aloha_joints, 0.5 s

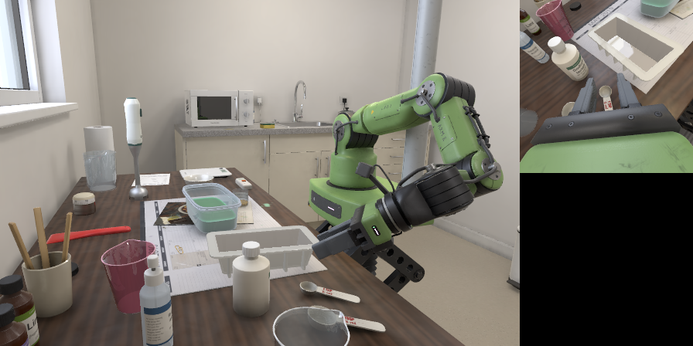R joints -90 68 -18 78 57 51 -104, 298 339 97, 65 -53 -55, -63 -78 0, 38. Torso joints 173. Camera 603 873 367, -31 -93 -22, -95 32 1
[-1.573, 1.183, -0.315, 1.362, 0.992, 0.899, -1.807, 0.41, 0.173]

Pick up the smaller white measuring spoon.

[-1.622, 1.370, -0.279, 1.122, 1.088, 0.958, -1.866, 0.41, 0.174]
